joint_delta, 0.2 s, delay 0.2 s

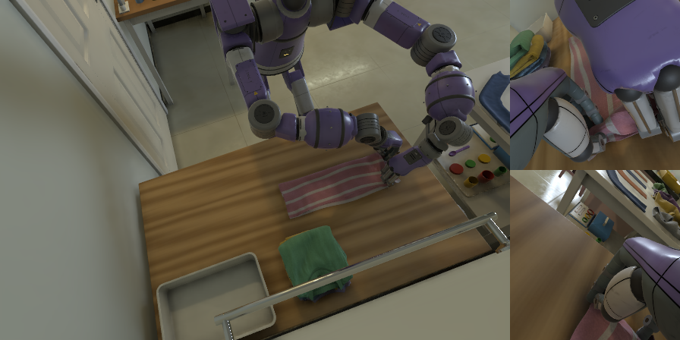R joints 105 7 -87 76 85 -52 -26, 502 161 14, 5 0 -100, 0 100 0, 0, tips 9 52 118, 17 52 123, 3 58 125, -13 52 122. L joints 106 38 -84 63 120 -65 -75, 592 147 14, 0 -6 -100, -3 100 -6, 13, tips 16 -36 121, 21 -62 124, 4 -65 124, -13 -64 122. Torso joints 327. Base. Camera 901 -329 872, -50 6 -86, 32 94 -11

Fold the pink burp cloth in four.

R497497498491503498494500t509516491i502487494m501489495r500500500 L490494506484508496486487t500495499i500505499m500504500r500505500 B500500500
